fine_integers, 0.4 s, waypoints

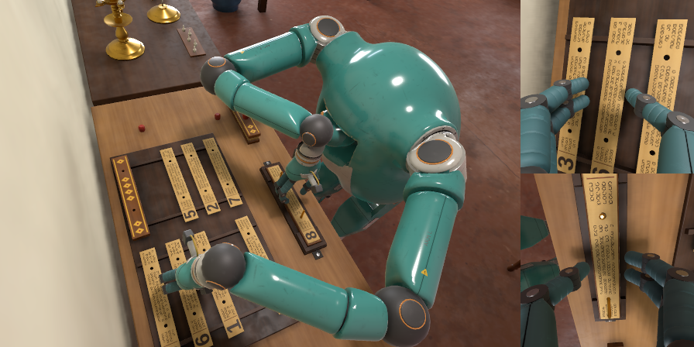R 286 73 66, 3 3 -100, 100 -2 3, 40, tips 0 -29 145, 12 28 147, -12 28 146. L 623 178 62, 25 -36 -90, -97 -8 -23, 42, tips 0 30 145, 12 -29 147, -12 -29 146. Base. Camera 644 445 793, -33 -51 -80, -91 41 11
28614,7290,6553,22470,21932,592,4016,0,-2926,14546,1152,2800,14661,-1151,2800,14646,62325,17799,6175,21373,-20686,6726,4222,0,3037,14536,1151,-2918,14667,-1151,-2873,14644,0,0,0

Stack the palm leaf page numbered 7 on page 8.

31625,1465,8986,22932,22115,2226,4179,0,-2970,14547,1151,2920,14661,-1151,2836,14641,62324,17779,6178,21374,-20688,6723,4260,0,2979,14543,1152,-2951,14670,-1152,-2905,14648,-2,-6,-1
